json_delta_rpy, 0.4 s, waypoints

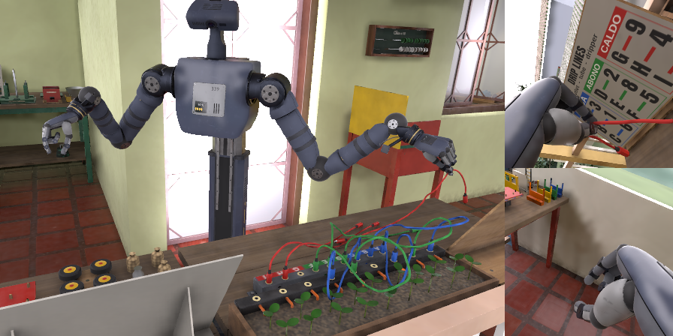R 419 -413 214, 36 16 -92, 74 -65 17, 15, tips 15 25 124, 15 68 126, 6 43 74, -10 40 66, -21 39 59. L 137 817 224, -15 63 -77, -73 -59 -34, 0, tips 12 -43 125, 17 -51 125, 6 -45 63, -10 -42 56, -22 -42 51. Base. Camera 1451 557 611, -91 -26 -32, -29 96 4

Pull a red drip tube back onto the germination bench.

{"right": {"position": {"x": 0.1, "y": -0.1, "z": -0.1}, "thumb": {"thumb_x": -0.4, "thumb_y": -0.1, "thumb_z": -0.3}, "index": {"index_x": -0.1, "index_y": -0.3, "index_z": 0.0}, "middle": {"middle_x": 0.0, "middle_y": 0.1, "middle_z": 0.1}, "ring": {"ring_x": 0.3, "ring_y": 0.3, "ring_z": -0.7}, "little": {"little_x": 0.3, "little_y": 0.0, "little_z": 0.1}}, "left": {"position": {"x": -36.0, "y": 39.3, "z": -57.2}, "rotation": {"roll": 0.1, "pitch": 7.5, "yaw": 5.3}, "thumb": {"thumb_x": 4.2, "thumb_y": -13.5, "thumb_z": -4.5}, "index": {"index_x": 1.5, "index_y": 9.2, "index_z": -3.3}, "middle": {"middle_x": 0.0, "middle_y": 0.5, "middle_z": 0.3}, "ring": {"ring_x": -0.1, "ring_y": 0.0, "ring_z": -0.1}, "little": {"little_x": 0.6, "little_y": 0.8, "little_z": 0.6}}, "base": {"forward": 0.0, "left": 0.1, "turn_left": 0.0}}
